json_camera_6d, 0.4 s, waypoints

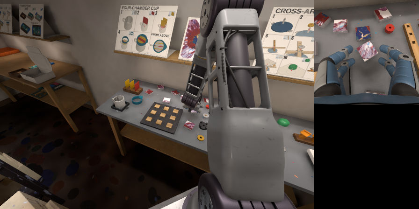R 250 18 853, 31 18 93, 88 32 -36, 62, tips 18 -40 147, 18 39 146, -18 39 147, -18 -39 147. Base. Head -20 40. Camera 625, 0 -77 -64
{"arm": {"position": [0.250, 0.018, 0.853], "rotation": [0.360, -0.931, 0.059, 0.879, 0.318, -0.356], "gripper": 0.062, "thumb": [0.018, -0.040, 0.147], "index": [0.018, 0.039, 0.146], "middle": [-0.018, 0.039, 0.147], "ring": [-0.018, -0.039, 0.147]}, "base": [0.000, 0.000, 0.000], "head": [-0.353, 0.699]}

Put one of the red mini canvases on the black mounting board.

{"arm": {"position": [0.259, -0.008, 0.855], "rotation": [0.168, -0.980, 0.105, 0.975, 0.150, -0.161], "gripper": 0.063, "thumb": [0.018, -0.040, 0.147], "index": [0.018, 0.040, 0.146], "middle": [-0.018, 0.039, 0.147], "ring": [-0.018, -0.040, 0.147]}, "base": [0.000, 0.000, 0.000], "head": [-0.353, 0.699]}
